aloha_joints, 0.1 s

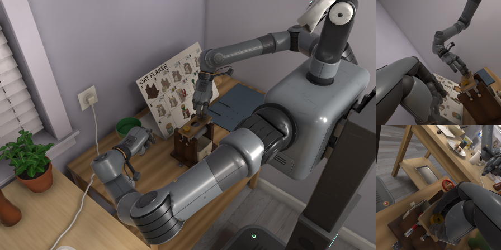R joints 56 54 -64 109 104 -64 -57, 463 -46 192, 0 -1 -100, -40 92 -1, 18, tips 16 31 123, 25 65 124, 6 65 124, -13 41 60. L joints 11 84 -47 98 -3 57 55, 459 240 245, 16 -65 -74, -18 72 -67, 0, tips 23 -44 80, 24 -48 124, 6 -44 75, -13 -40 67. Torso joints 755. Base. Camera -180 725 1090, 50 -52 -69, -72 -69 0
[0.188, 1.461, -0.823, 1.712, -0.051, 1.001, 0.966, 0.00, 0.023, -0.044, 0.080, 0.024, -0.048, 0.124, 0.006, -0.044, 0.075, -0.013, -0.040, 0.067, 0.982, 0.937, -1.125, 1.899, 1.808, -1.118, -1.002, 0.18, 0.016, 0.031, 0.123, 0.025, 0.065, 0.124, 0.006, 0.065, 0.124, -0.013, 0.041, 0.060, 0.755, 0.000, 0.000, 0.000]

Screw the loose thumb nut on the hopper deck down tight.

[0.190, 1.460, -0.823, 1.710, -0.052, 1.000, 0.967, 0.00, 0.023, -0.045, 0.080, 0.024, -0.047, 0.124, 0.006, -0.043, 0.075, -0.013, -0.040, 0.066, 0.917, 1.053, -1.163, 2.080, 1.528, -0.864, -0.485, 0.03, 0.020, 0.048, 0.117, 0.024, 0.054, 0.121, 0.006, 0.056, 0.121, -0.013, 0.042, 0.057, 0.755, 0.000, 0.000, 0.001]
